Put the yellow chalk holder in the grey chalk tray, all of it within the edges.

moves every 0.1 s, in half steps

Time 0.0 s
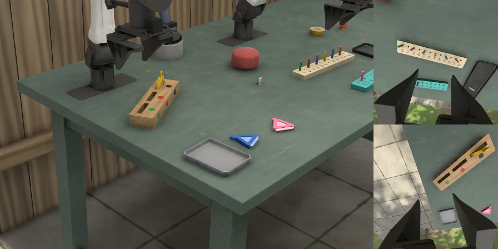C528 R475627560501600501570499571075 L613634661499600499569501572075

R500500500500500500460
R505500516499510502460
R516502541499526502460
R525504563496544503479
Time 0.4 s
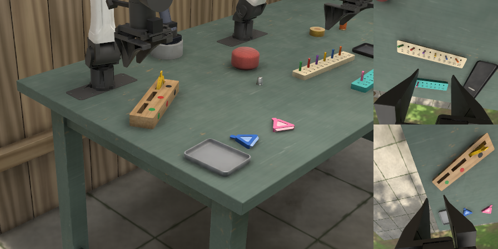C528 R475627561500600501572499569032 L613634661499600499569501572075

R533504578495558502500
R536504582493568501500
R537504578493574501500
R536508576493578501500
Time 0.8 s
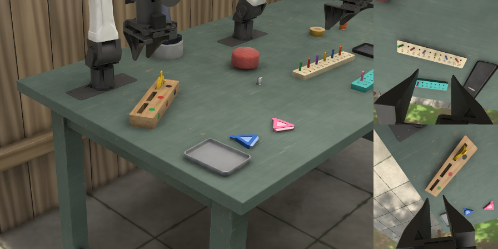C528 R480627572500600500586500551032 L613634661499600499569501572075

R535512573495580502500
R534514572495582502500
R532516571493582501500
R535520570493584501500
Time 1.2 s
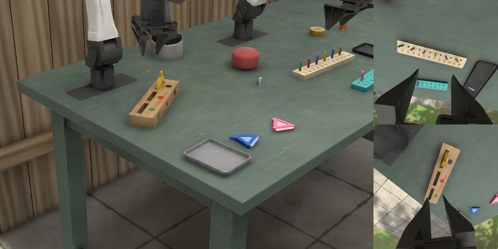C528 R484629582499600499597501526032 L613634661499600499569501572075

R539524570494584499500
R543530568495584497500
R544536564494584495500
R534544561495574496500
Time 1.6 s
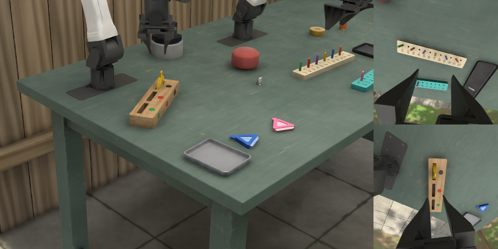C528 R488632592499600499600501497032 L613634661499600499569501572075

R517550560496558500500
R505546549498542504500
R500536531
hold
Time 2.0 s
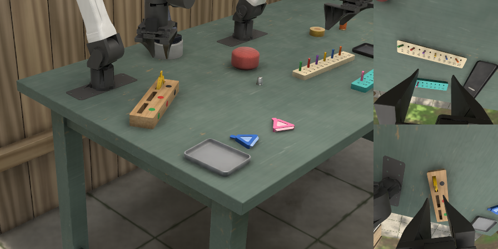C528 R488638600497600500598503480032 L613634661499600499569501572075

hold
R506510496
R512522493498508495500
R518542491504506493500
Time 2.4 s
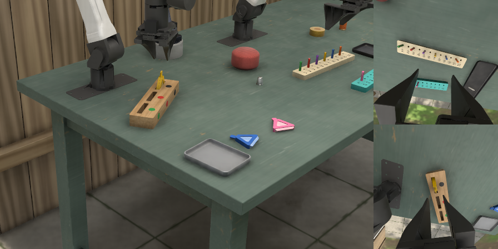C528 R489639600497600500597503476032 L613634661499600499569501572075

R514558494505508494500
R508566497506506496500
R501564503509506500500
R496554507508502502500
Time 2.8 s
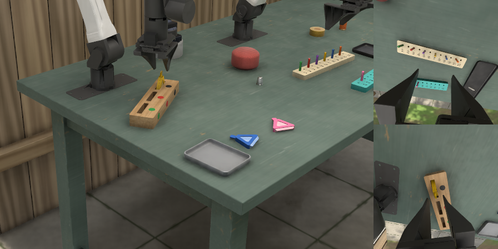C528 R489647600497600502596504473032 L613634661499600499569501572075

R497540505
hold
R501516503503500499500
hold
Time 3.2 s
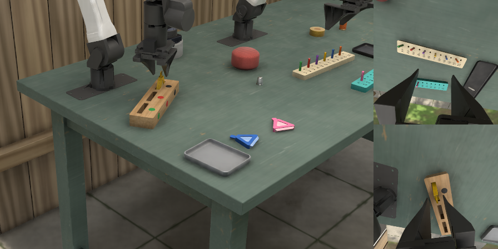C528 R489650600496600503596505473032 L613634661499600499569501572075

R501508503503500499468
hold
hold
hold
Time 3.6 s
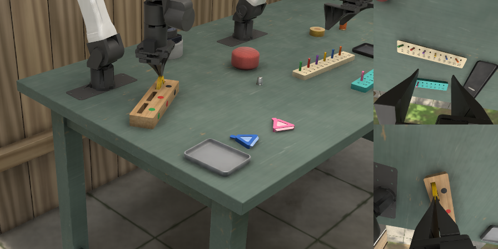C528 R489650600496600503596504473002 L613634661499600499569501572075

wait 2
R488470512506496505500
R481436515506494505500
R507414490502492496500
R544402455494492481500
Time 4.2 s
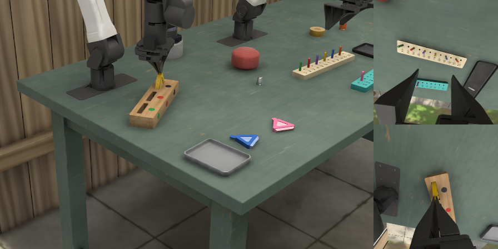C528 R488646600495600504596506474002 L613634661499600499569501572075

R570414412485498468500
R581440375477506460500
R584466347475514456500
R585482326470518452500
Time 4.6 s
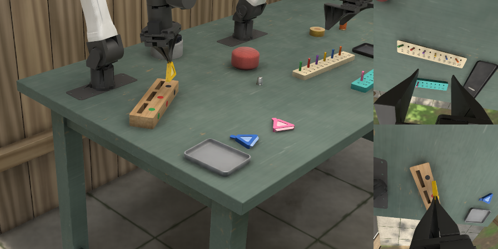C528 R496636589508600497595492470002 L613634661499600499569501572075

R587492313467522448500
R588496302465526445500
R589494296464528442500
R589492292461528439500
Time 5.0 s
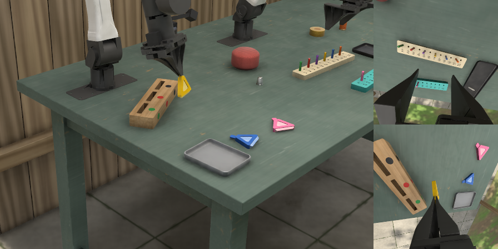C528 R503638567523596484587473460002 L613634661499600499569501572075

R585492290459528438500
R582494291457528437500
R581500295457530437500
R576514303459532438500
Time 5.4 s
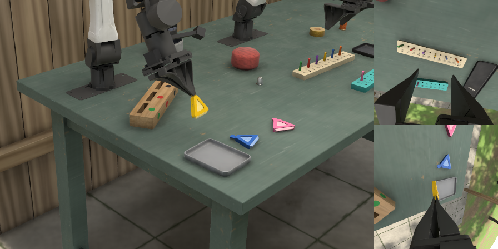C528 R511640542539586467573449455002 L613634661499600499569501572075

R564536333464532442500
R549560373472530448500
R532576416484524461500
R521576448494518472500
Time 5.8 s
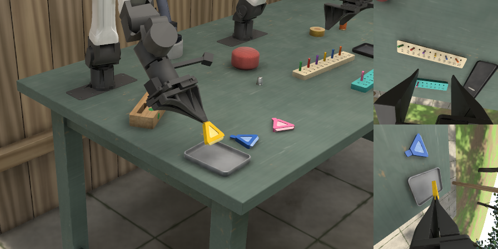C528 R517648524549573452556432453002 L613634661499600499569501572075

R515552465
R512526475
hold
hold
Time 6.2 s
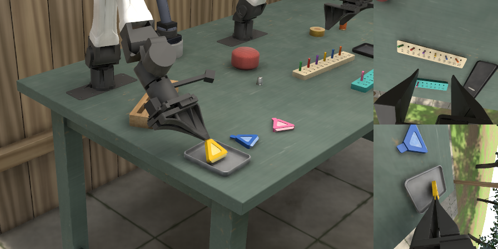C528 R518654521551570449550428451002 L613634661499600499569501572075

R520486487495502496500
R530482488495502497500
R535496493
R536516495495500497500
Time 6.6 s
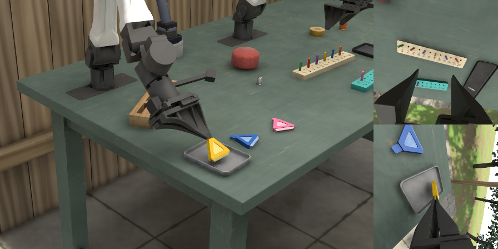C528 R520653521552568448549427452002 L613634661499600499569501572075

R528532498496500498500
R516548499500502500500
R505544498
hold
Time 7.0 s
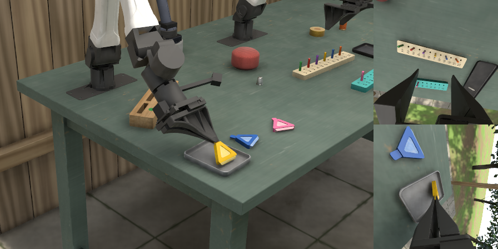C528 R523656521552568448549427453002 L613634661499600499569501572075

hold
R499522502502502501500
hold
R498520504504502502540
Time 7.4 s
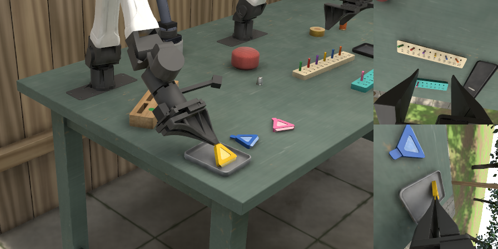C528 R523657520553567448549426454002 L613634661499600499569501572075

R498520504504502502540
R498520504504502502540
R498520504504502502527
hold
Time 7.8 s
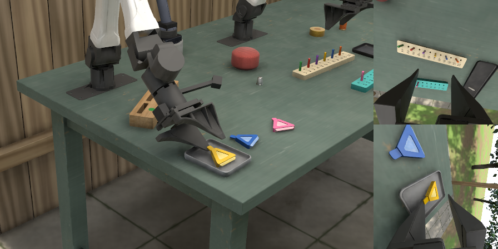C528 R523657520553567448549426454055 L613634661499600499569501572075

hold
R496518507
R480514523509500504500
R462508541513496509500
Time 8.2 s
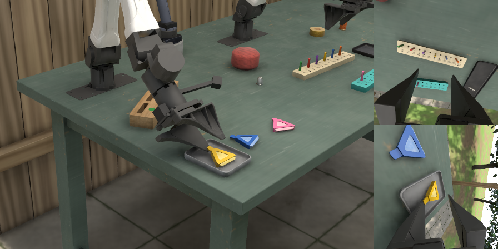C528 R523657520552567448549426454055 L613634661499600499569501572075

R449492558517496511500
R444464568518494509500
R451418559509496504500
R464384542498496499500
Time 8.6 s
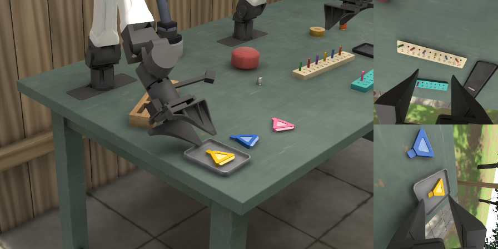C528 R518655525550572451551430450055 L613634661499600499569501572075

R475374528493496496500
R483380516489498495500
R488406505492498494500
hold
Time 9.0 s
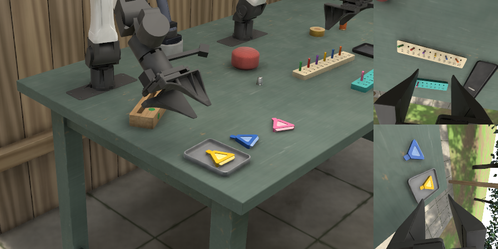C528 R515640528552568448550427454055 L613634661499600499569501572075

hold
hold
hold
R499484502
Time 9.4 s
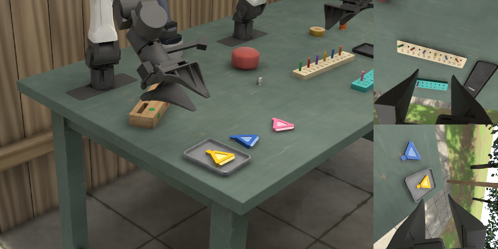C528 R515637528552567448549426454055 L613634661499600499569501572075

hold
hold
hold
hold
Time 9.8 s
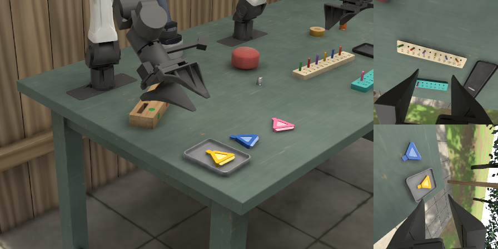C528 R514637528552568448549426453055 L613634661499600499569501572075

hold
hold
hold
hold
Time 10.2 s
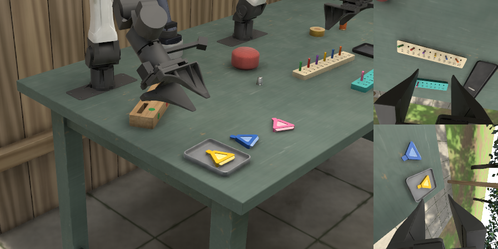C528 R514637528552568448549426453055 L613634661499600499569501572075

done
